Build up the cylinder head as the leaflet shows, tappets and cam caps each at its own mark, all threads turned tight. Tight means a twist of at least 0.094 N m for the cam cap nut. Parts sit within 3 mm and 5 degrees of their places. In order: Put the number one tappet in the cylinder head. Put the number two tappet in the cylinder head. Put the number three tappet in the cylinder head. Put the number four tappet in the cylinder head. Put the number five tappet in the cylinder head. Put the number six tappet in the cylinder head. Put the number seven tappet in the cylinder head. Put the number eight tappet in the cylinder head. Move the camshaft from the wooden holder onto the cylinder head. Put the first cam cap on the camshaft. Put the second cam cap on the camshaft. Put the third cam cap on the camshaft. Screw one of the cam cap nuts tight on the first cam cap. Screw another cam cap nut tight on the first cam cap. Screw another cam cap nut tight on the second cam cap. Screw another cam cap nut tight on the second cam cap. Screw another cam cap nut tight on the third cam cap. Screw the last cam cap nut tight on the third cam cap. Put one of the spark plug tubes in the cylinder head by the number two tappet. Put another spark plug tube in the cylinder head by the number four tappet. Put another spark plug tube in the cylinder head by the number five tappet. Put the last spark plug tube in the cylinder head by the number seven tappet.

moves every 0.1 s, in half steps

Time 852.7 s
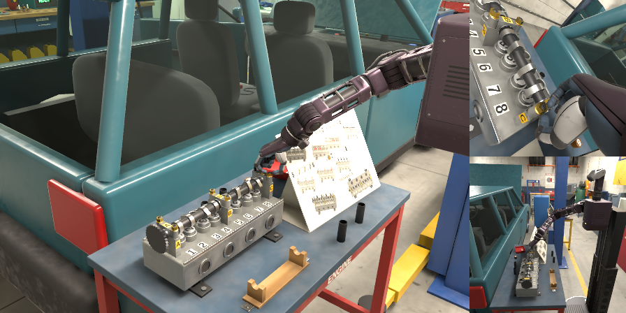C524 R528644544500600500402500518007t515526590i515553592m506536562r492534555l482533549e609568551

R498498480
hold
hold
hold
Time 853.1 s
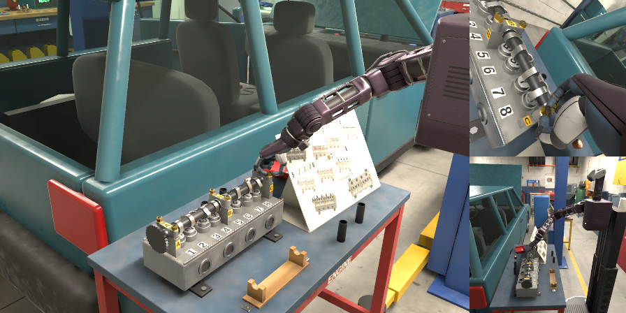C524 R528644543500600500402500518007t515526590i515553592m506536562r492534555l482533549e609569550

hold
R500500496500512500500t500504500i501495500
R500500496500522500500
R500500496500520500500t500501500i501495500
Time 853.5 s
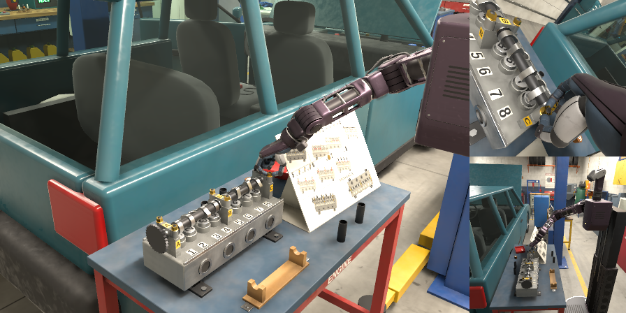C524 R528644543500600500404500526004t515527591i515551592m506536562r492534555l482533549e609571550

Rt500503498i500496498
Rt501512493i502488492m500500498r499500498l501500499
R500500496500504500500t503521486i504481485m500500497l501500498
R502498496500524500500t504522486i505480485r500500497
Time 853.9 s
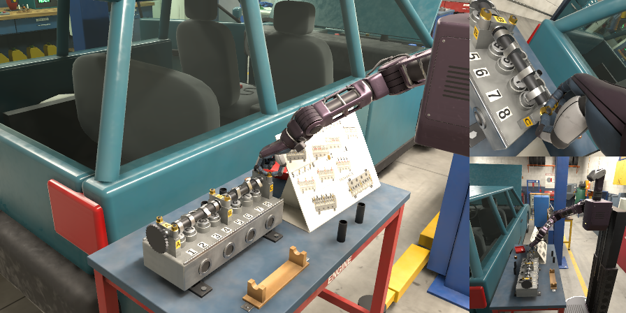C524 R527644543500600500404500529003t514528590i515550591m506537561r491534554l482533549e610572549

R502498496500546500500t504523485i505479484m500500497l501500498
R500498496502562500500m500500497r500500498l501500498e488528482
R500498496502566500500r500500498
R502498496500568500500m500500497r500500498l500500498
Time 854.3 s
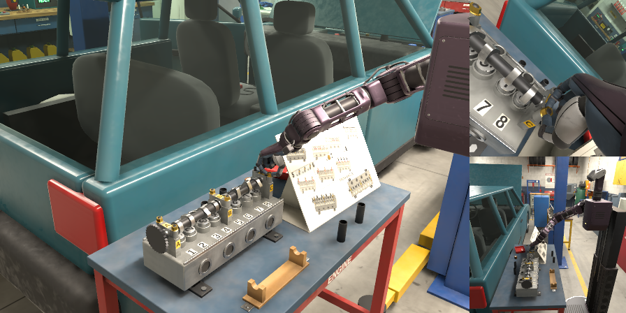C524 R527644543500600500423500564002t511529590i516550592m506537557r492534551l483533546e608576546

R502498496500566500500
R502500498500568500500i505478483m500500498r500500498l500500498
R502500498500564500500t508523484m500500498r500500498
R504500498500544500500
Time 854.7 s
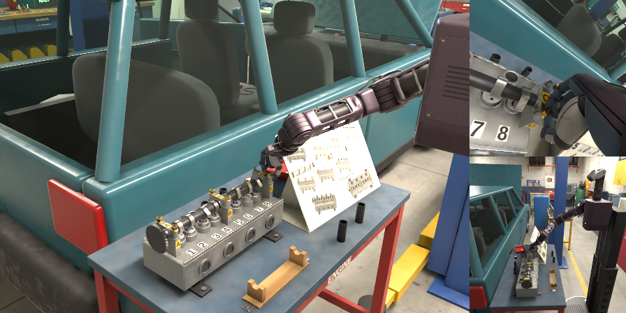C524 R527644542500600500456500590002t508529590i516550592m506537554r492533549l482533544e602582541

R504500498
Rt512523483m500501499r500501499l500501499
hold
hold
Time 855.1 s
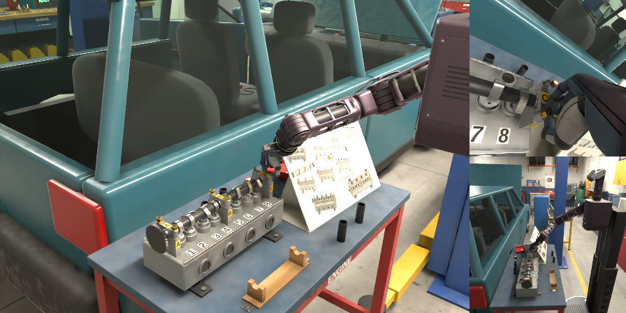C524 R527644542500600500460500592002t508529591i516550592m506538553r492534548l482534543e601583540

R502500498t507513493i502487493e494494502
R500500496t499500500i500499500m500499500r500499500l500499501
Rt500498500i500502500
R502494496t500496500i500505500
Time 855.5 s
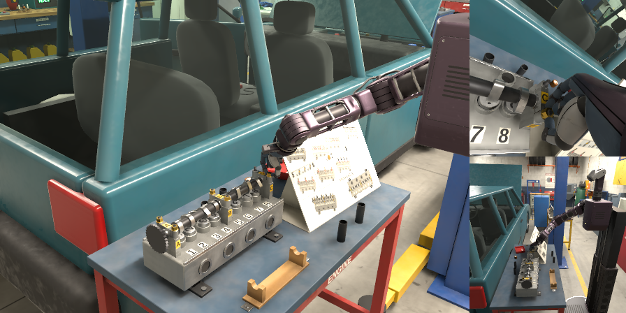C524 R527644542500600500460500592003t507528591i516550592m506537553r492533548l482533544e600582540

R508470498500498500500t502490501i499510500m500500503r500500502l500500501e504472520
R518442498500490500500t504492500i499509499m500500505r500500503l500500503e511438544
R552434503502466500500t505495500i499504500m500500505r499501505l501499503e553416567
R588440505500440498500t505500499m499500505l500500504e605418572
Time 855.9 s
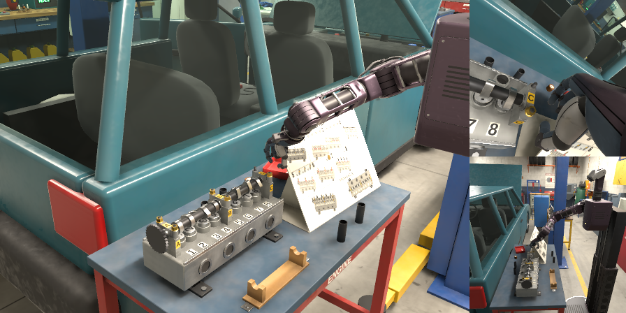C524 R533635543500600501448499586016t511520591i514559592m506537558r492534552l482532547e603573547

R614446506500424498500t503501500i500499500m499500505l500500503
R620448504498422498500r500500502
R622450504500420500500m500500502r500500502
R618452502498420500500l500500501
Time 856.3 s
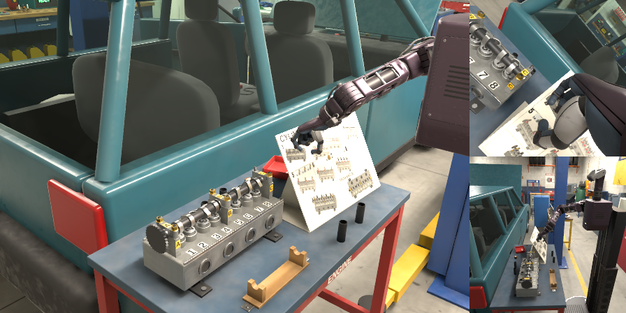C524 R553626545500600500417500556015t513520591i515558592m505536562r492534554l482533549e631560556

R620452504500420498500
R616452504498422498500
R608456504498428500500
R596458504498434502500
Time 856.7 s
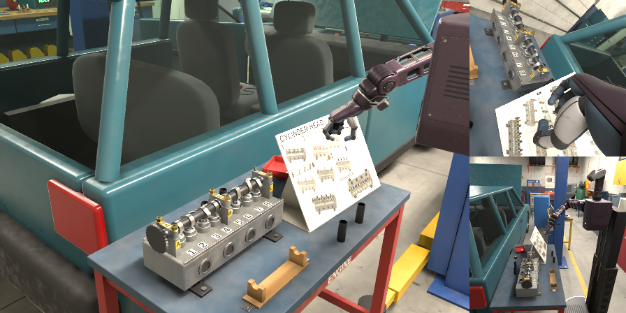C524 R577617546501600500400501504014t514521591i515558592m505536562r491534555l482533550e658546553

R586462505500442502500
R574466505500448502500
R556474503500458502500
R528486500
